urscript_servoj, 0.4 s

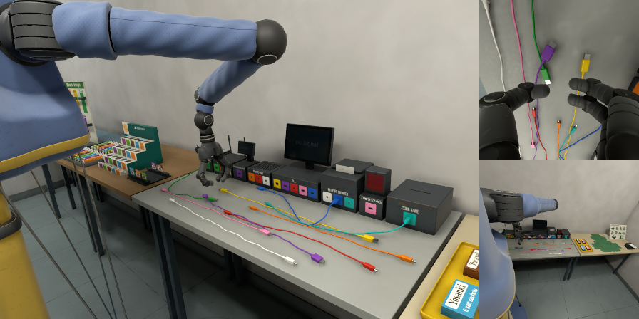R joints 82 46 -112 116 -73 -18 170, 583 -285 69, -2 -11 -99, 98 -18 0, 30, tips 0 -27 159, 15 25 160, -15 26 160. Torso joints 883. Base. Camera -369 -1118 570, 77 56 -31, 57 -82 -9
servoj([1.4324, 0.8094, -1.9630, 2.0276, -1.2791, -0.3224, 2.9662])
rq_move(205)
set_thumb([0.000, -0.027, 0.159])
set_index([0.015, 0.025, 0.160])
set_middle([-0.015, 0.026, 0.160])
set_torso([0.883])
set_base([0.000, 0.000, 0.0000])

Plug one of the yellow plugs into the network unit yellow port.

servoj([1.4390, 0.8193, -1.9673, 2.0264, -1.2800, -0.3201, 2.9543])
set_base([0.000, 0.000, -0.0005])
